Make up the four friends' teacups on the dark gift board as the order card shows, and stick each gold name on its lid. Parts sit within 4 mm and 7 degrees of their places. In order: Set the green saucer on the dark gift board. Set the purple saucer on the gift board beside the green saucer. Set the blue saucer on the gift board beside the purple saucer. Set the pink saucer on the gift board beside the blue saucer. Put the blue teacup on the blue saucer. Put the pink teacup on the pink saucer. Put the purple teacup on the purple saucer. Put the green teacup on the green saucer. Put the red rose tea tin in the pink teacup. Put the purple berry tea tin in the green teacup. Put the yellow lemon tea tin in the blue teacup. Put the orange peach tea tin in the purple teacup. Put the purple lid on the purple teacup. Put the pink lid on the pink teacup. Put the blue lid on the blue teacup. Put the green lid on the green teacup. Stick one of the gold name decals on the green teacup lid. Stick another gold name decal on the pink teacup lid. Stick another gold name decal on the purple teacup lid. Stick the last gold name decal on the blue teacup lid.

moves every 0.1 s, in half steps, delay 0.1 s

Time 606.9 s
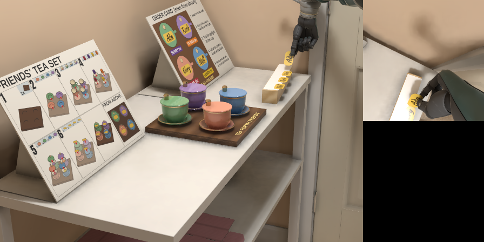C522 R591645757458582460540556573000t515539624i516555625m506544567r490541560l478540554e636582680

R426484413504502500500i499510500m500500505r500499504l501498503
R426484413505502498500i498509499m500500505r500499505l501498503e500530459
R425484410t500497500m500499503r500499503l501499503
R425484410503500499500m500500502r500500502
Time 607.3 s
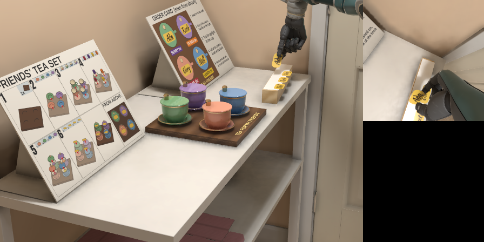C522 R576642740459584464542553574008t515532625i515566625m507543572r490540564l479538557e636589670

R425484410504502500500m500500502
R425484410505502498500i500499501r500500501l500500501
R425484410i500498501
R424484412503502499500i500497501
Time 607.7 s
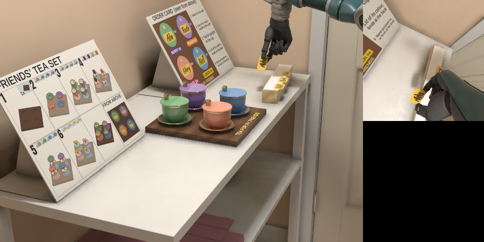C522 R561639723459585467543550575010t515530624i515567625m507543574r490540566l479538559e631594662

R424486412504502500500i500497500l500501501
R425486410505502498500i500497500e459516472
R425484408505502498500e457514473
R425484410i500498500e451512473
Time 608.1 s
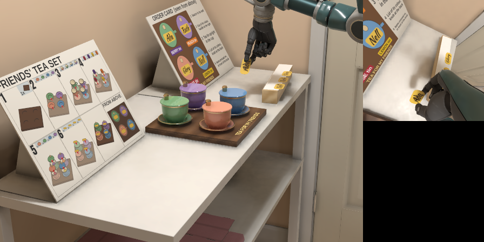C522 R546636705460587470545547576008t515530624i515564626m507543574r490540566l479539560e623598656

R425484410503502499500
R425484410503502499500
R425486410505502498500e441506469
R425490410505502498500e448500489
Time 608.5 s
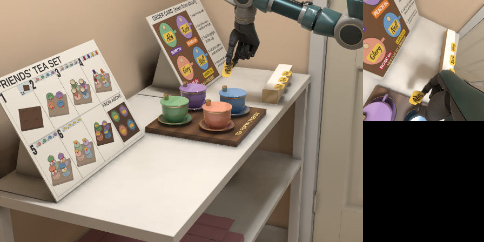C522 R530633688460588473546545577008t515530624i515563626m507543574r490540566l479539560e611600649

R425494410504502500500e446496495
R425496410504502500500e444492505
R425498408503502499500i500500499e438486509
R425498410505502498500e433482511
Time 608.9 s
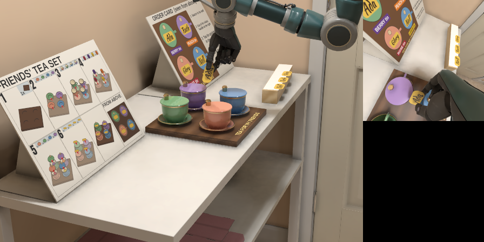C522 R515632670461589477548541578008t515530624i515563626m507543574r490540566l479539560e600599649

R425500410e425476508
R427500414504502500500e424472510
R435504421503502499500i499501501e428472501
R452510439503502499500e443482485
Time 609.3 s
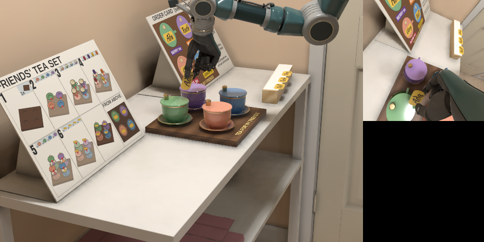C522 R499632653462590481550538578008t515530624i515562625m507543574r490540566l479539560e585594650

R470516462
R488516482
R499508493
hold
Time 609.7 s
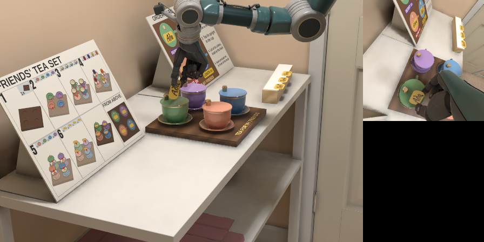C522 R494635646462591482551537578008t515530624i515563626m507543574r490540566l479539560e581593647

hold
Ri500500499
R501500498
R501504498503496499500
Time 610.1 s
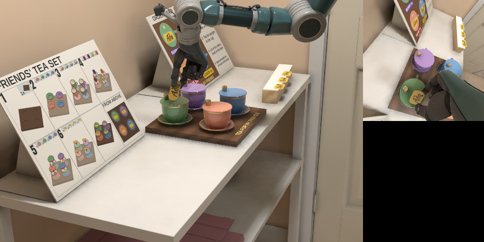C522 R494635646462591481550537578008t515530624i515563625m507543574r490540566l479539560e581593647

R501506498507494499500
R502512501512494496500
R503516503517494496500
R503518503521494491500
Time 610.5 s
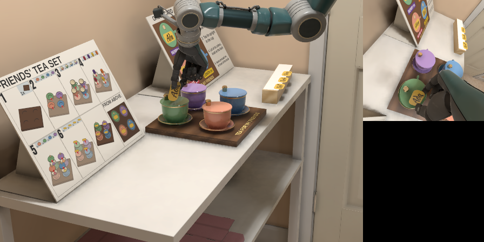C522 R494638647464592485548532582008t515530624i515563625m507543574r490540566l479539560e580592647

R504514502526498489500i499501501
R503512499530498486500
R502512496534498486500
R500510496531498487500
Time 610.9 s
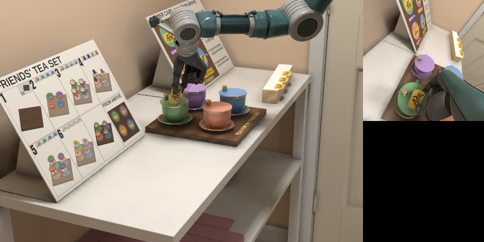C522 R494641648472596502548513587009t515530624i515564626m507543574r490540566l479539560e576591644

R500508494528498490500
R502506496521498491500i500499500
R502504496513498495500
hold
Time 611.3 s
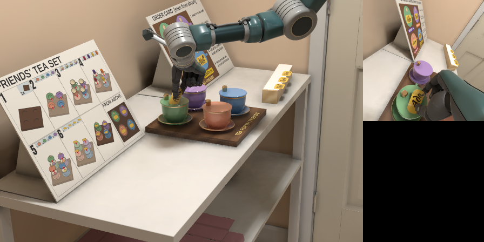C522 R494643648479596518547494588008t515530624i515564626m507543574r490540566l479539560e572589640

R502500496503500499500
Ri500500499
hold
hold
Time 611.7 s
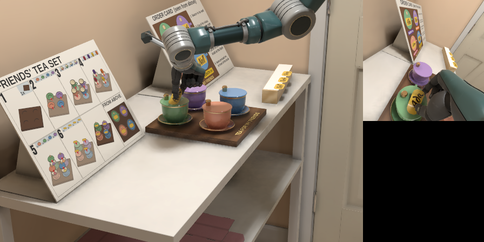C522 R494643648479596520547492588008t515530624i515563625m507543574r490540566l479539560e571589640

hold
hold
R504500500497498501500
R506502502496496500500i500500501
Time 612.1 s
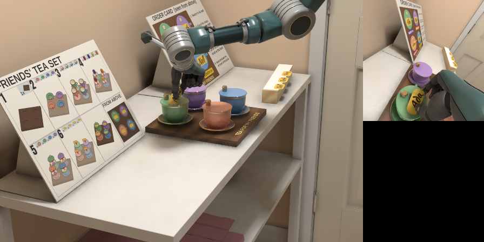C522 R494643648479596520547492588008t515530624i515563625m507543574r490540566l479539560e571589640

R507504503496494500500
R506504502498492499500
R506506502505492498500
R503506499510492496500
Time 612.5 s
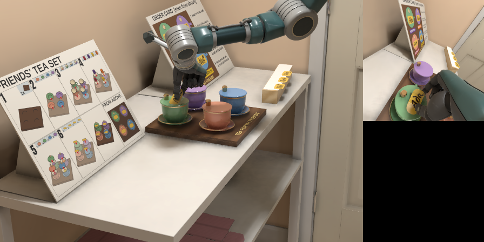C522 R495644649479596518542493590008t515530624i515563626m507543574r490540566l479539560e574590642

R502508496510494496500
R501508498508498497500
R503504499505500498500
Ri499501499
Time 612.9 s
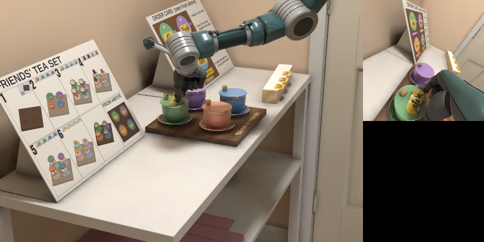C522 R495646649481596522540487591008t515530624i515563626m507543574r490540566l479539560e572590641

hold
hold
hold
hold
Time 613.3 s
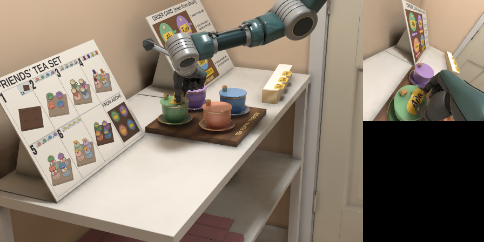C522 R496646649481596523540486591008t515530624i515564625m507543574r490540566l479539560e572590641

Rt500502500i500501500
R501502498t501506498i501496499m500500498r500500499l500500499
Rm500500497r500500497l500500497
R501502498t500498500i500500501m500500501r500500501l500499500
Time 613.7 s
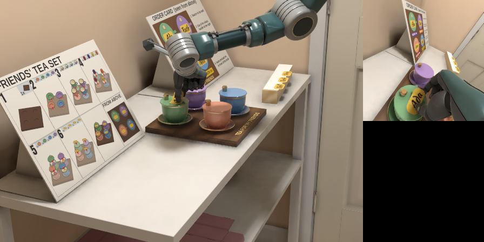C522 R496646649481596523540486591004t516534623i516562624m507543573r490540565l479539559e572590641

R503502499t499493501i499504501l500500501
Rt499491502i499505501
R504502502t499491502i499504501
R504504502t499488502i499506501
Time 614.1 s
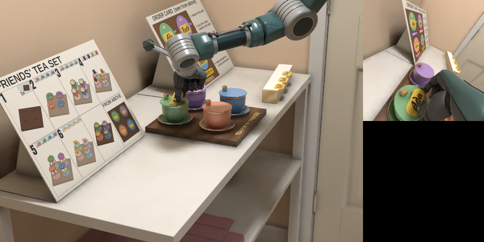C522 R496646649481596523540486591006t516533623i515564625m507543575r490540566l479539559e572590641

R505504504i499505500
R505504504t499485501i500504499
R505504504t498488501i500499499
R505504504t498484500i500504500
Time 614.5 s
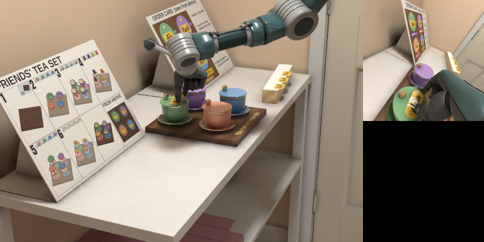C522 R496646651481595523540486591016t515525624i515570625m507543575r490540566l479539559e573590642

R505504504i500502500
R506504502t499485500i500504500
R504506502
R503506499t500490501i500501500
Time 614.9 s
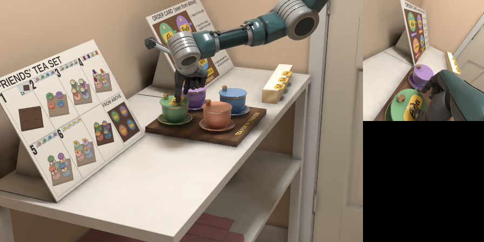C522 R497646652481596523540487591025t514518623i515573625m507543575r490540566l479539559e574590643

R501504498t500492501
R502504496t500494501
Rt500495501
Rt500497501
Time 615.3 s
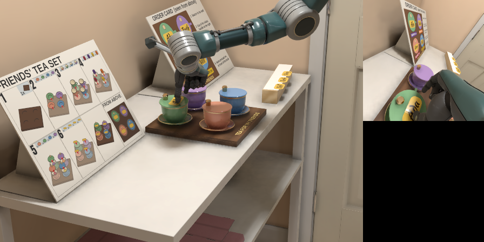C522 R497645652481596522540487591028t514515624i515573625m507543575r490540566l479539559e574590643

Rt500497501
Rt500497501
Rt500497501
hold
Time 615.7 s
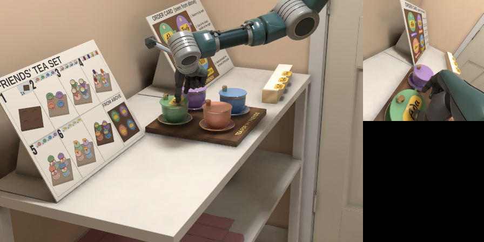C522 R497645652481596522540487591024t515519625i515573625m507543575r490540566l479539559e574590643

Rt500496501
hold
hold
R502496496
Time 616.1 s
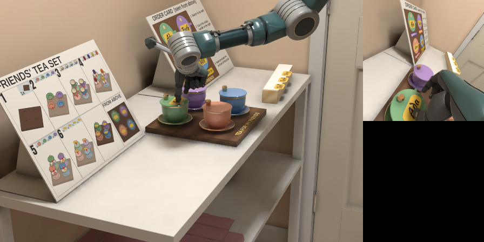C522 R497645652481596522540487591023t516521625i515573625m507543575r490540566l479539559e574590643

R502490496500500500500
R497486492495502502500
R490486487489504506500t500502499
R483488482483506510500t500504499
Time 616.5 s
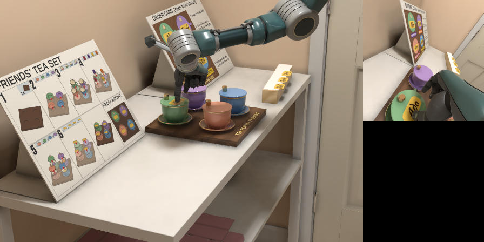C522 R496644651480596520541489591027t515516626i515573625m507543575r490540566l479539559e574590643

R478490480478508511500
R479494478476508510500
R481498477479506509500
R487510479486504507500
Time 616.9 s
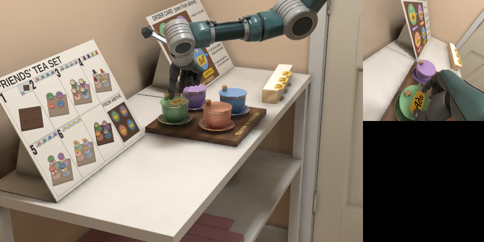C522 R492642647475596507545505589024t515520625i515573625m507543575r490540566l479539559e573590641

R492518482
R496520488
R499516493
R501510498
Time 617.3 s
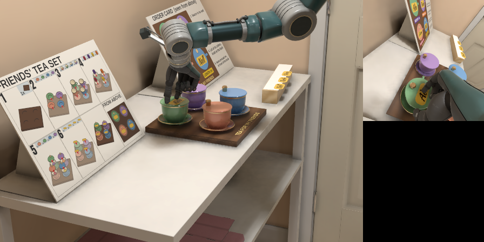C522 R490646644472596503546510588024t515520625i515573625m507543575r490540566l479539559e572589639

R503504499
R503498499
R503490503
R509490515
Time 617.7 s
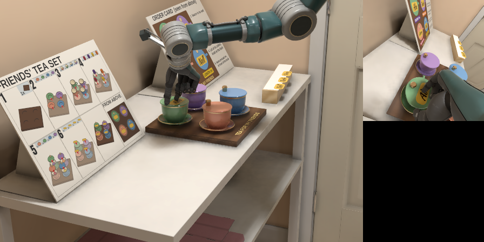C522 R490646644472596503546510588024t515520625i515573625m507543575r490540566l479539559e572589639

R513494525
R513506521
R505512509
hold
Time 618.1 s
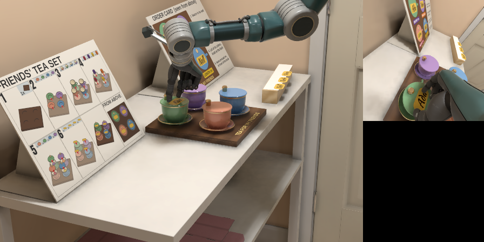C522 R491646648472596503546510588024t515520625i515573625m507543575r490540566l479539559e574590642

R502504496
hold
hold
R502496496
R503488497497500501500t500503500i500499501
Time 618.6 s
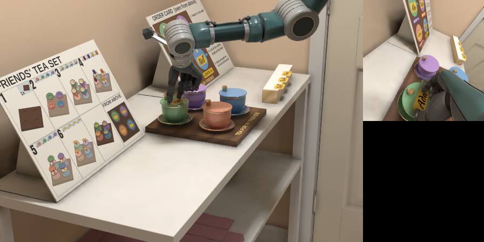C522 R491646648473596504546510588024t515520625i515573625m507543575r490540566l479539559e574590642

R506480500495502502500t500505500i500496500e507500516
R511476505490504504500t500505500i500494500
R518474508482506508500t500505500i500493500
R524472510476506510500t500505500i500495500
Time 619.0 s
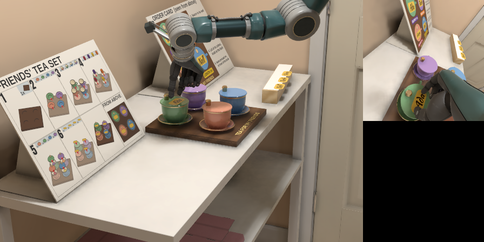C522 R493642649470595497548518586016t515525625i515567626m507543575r490540566l479539559e577591645

R524472510476506510500t500504499i500496499m500500499
R520476508482506508500t501514496i502486496m500500497r500500498l500500498
R515484506487504505500t500502499i500497499m499500500r500500499l501500500
R509490504492504503500t500507498i501493498m500500499r500500498l501500499
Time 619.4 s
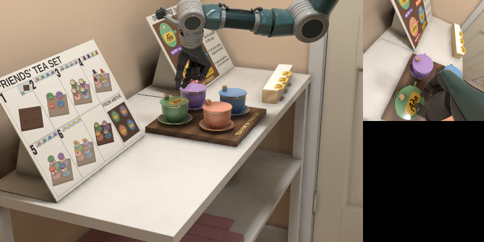C522 R497637651464592486550532581000t516535622i516557623m506543573r491540565l479539558e583593649

R504496500495502502500t499494502i499507502m500500501r500500501l500500501
Rm500500501
hold
hold
